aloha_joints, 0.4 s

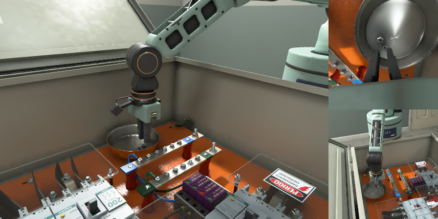R joints 17 79 -4 48 5 53 -19, 722 -230 670, 0 0 -100, -3 -100 0, 15. Torso joints 93. Camera 1042 218 1005, -61 -69 -39, -76 65 2
[0.293, 1.387, -0.070, 0.831, 0.085, 0.926, -0.328, 0.19, 0.093]

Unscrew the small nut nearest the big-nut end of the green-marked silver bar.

[0.161, 1.206, -0.184, 1.069, 0.222, 0.884, 0.123, 0.19, 0.092]
